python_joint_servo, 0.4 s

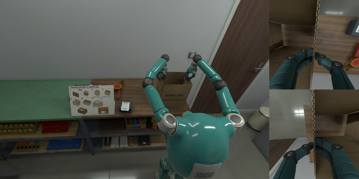R joints 105 33 -48 54 81 -115 -48, 566 -99 321, 5 2 -100, -4 100 1, 0, tips 0 -8 145, 12 7 146, -12 7 146. L joints 109 49 -68 64 99 -106 -47, 557 182 321, 5 0 -100, -4 100 0, 0, tips 0 7 145, 12 -8 146, -12 -8 147. Torso joints 482. Base. Camera -530 503 1135, 75 -5 -66, -3 -100 4
right.servo_j([1.834, 0.570, -0.839, 0.950, 1.414, -2.008, -0.846])
right.gripper.move(0.000)
right.move_thumb(0.000, -0.008, 0.145)
right.move_index(0.012, 0.007, 0.146)
right.move_middle(-0.012, 0.007, 0.146)
left.servo_j([1.911, 0.861, -1.191, 1.117, 1.732, -1.856, -0.820])
left.gripper.move(0.000)
left.move_thumb(0.000, 0.007, 0.145)
left.move_index(0.012, -0.008, 0.146)
left.move_middle(-0.012, -0.008, 0.147)
torso.move(0.482)
base.move(0.000, 0.000, 0.000)

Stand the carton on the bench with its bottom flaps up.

right.servo_j([1.862, 0.568, -0.966, 0.879, 1.532, -1.971, -0.872])
right.move_thumb(0.000, 0.011, 0.135)
right.move_index(0.012, -0.008, 0.139)
right.move_middle(-0.012, -0.007, 0.139)
left.servo_j([1.912, 0.835, -1.250, 1.063, 1.780, -1.854, -0.842])
left.move_thumb(0.000, -0.013, 0.134)
left.move_index(0.012, 0.006, 0.140)
left.move_middle(-0.012, 0.011, 0.137)
